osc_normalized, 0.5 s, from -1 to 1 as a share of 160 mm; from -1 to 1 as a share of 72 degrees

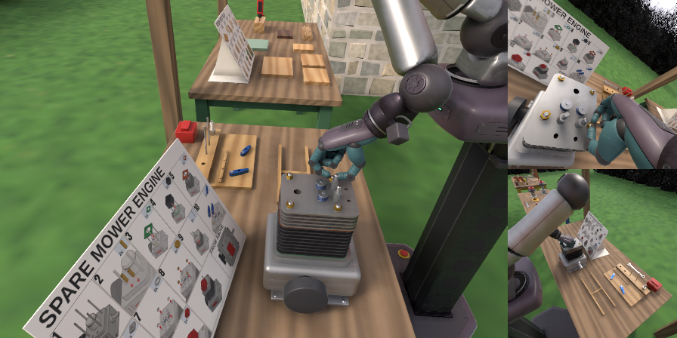R 393 240 215, 0 1 -100, 95 -31 0, 2, tips 18 34 106, 18 58 108, 6 44 72, -10 40 64, -21 39 58. Base. Camera 532 787 628, 3 -81 -59, -100 -6 3

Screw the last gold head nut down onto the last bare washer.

[-0.006, 0.004, 0.001, -0.004, -0.001, -0.299, 1.00, -0.001, 0.006, -0.003, 0.000, 0.000, 0.000, 0.001, 0.000, -0.025, 0.000, 0.000, -0.020, 0.004, 0.004, -0.015, 0.000, 0.000, 0.000]
